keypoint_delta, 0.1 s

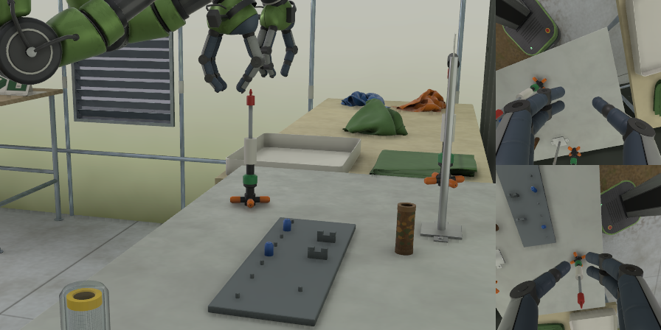R -30 125 1198, -3 100 1, -95 -3 32, 22, tips 0 -20 145, 12 19 147, -12 19 147. L 63 125 1486, -1 100 -4, 65 4 76, 40, tips 0 29 145, 12 -28 146, -12 -27 147. Base. Camera 380, 0 22 97, 100 -1 0

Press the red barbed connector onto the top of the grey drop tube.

R498501491503501497495501500t500500500i500500500m500500500 L500500500504501504498500497t500500500i500500500m500500500 B500500500
